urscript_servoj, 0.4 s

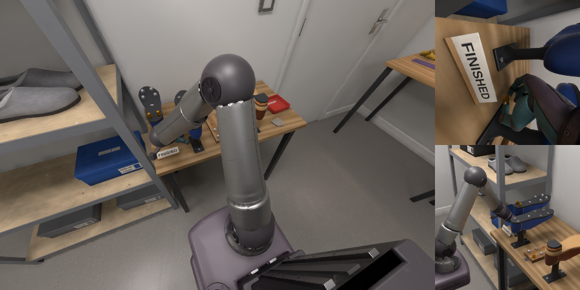R joints 0 32 29 111 -87 50 61, 533 61 18, 3 -64 -77, 97 21 -14, 10, tips 17 28 106, 18 62 108, 7 44 68, -10 42 60, -22 41 54. Torso joints 508. Base. Camera 10 124 626, 56 -25 -79, -40 -91 0
servoj([0.0082, 0.5519, 0.5106, 1.9442, -1.5160, 0.8641, 1.0663])
rq_move(230)
set_thumb([0.017, 0.028, 0.106])
set_index([0.018, 0.062, 0.108])
set_middle([0.007, 0.044, 0.068])
set_ring([-0.010, 0.042, 0.060])
set_little([-0.022, 0.041, 0.054])
set_torso([0.508])
set_base([0.000, 0.000, 0.0000])

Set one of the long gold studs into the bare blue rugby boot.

servoj([0.0163, 0.5387, 0.5156, 1.9575, -1.5218, 0.8384, 1.0622])
rq_move(237)
set_thumb([0.017, 0.030, 0.105])
set_index([0.019, 0.058, 0.106])
set_middle([0.007, 0.044, 0.067])
set_ring([-0.010, 0.042, 0.059])
set_little([-0.021, 0.041, 0.053])
